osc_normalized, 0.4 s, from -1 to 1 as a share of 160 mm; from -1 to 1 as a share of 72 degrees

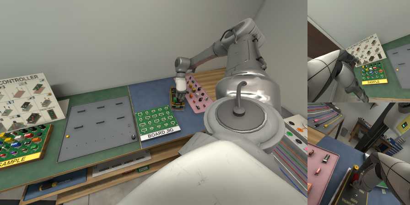R 419 -541 69, -1 2 -100, -74 67 2, 10, tips 15 32 135, 17 69 136, 7 48 68, -12 46 60. L 579 344 417, 0 0 -100, -100 0 0, 104, tips 9 10 133, 25 -112 135, 6 -113 135, -11 -113 131. Base. Head -39 48. Camera 116 -50 643, 51 -42 -75, -63 -77 0

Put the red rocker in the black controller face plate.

[0.000, 0.000, 0.000, 0.000, 0.000, 0.000, 0.77, -0.010, -0.098, 0.025, -0.012, 0.105, 0.030, 0.000, 0.000, 0.000, 0.000, 0.000, 0.000, 0.000, 0.000, 0.000, 0.000, 0.000, 0.000, -1.00, 0.000, 0.000, 0.000, 0.000, 0.000, 0.000, 0.000, 0.000, 0.000, 0.000, 0.000, 0.000, 0.000, 0.000, 0.000, 0.000, 0.000]
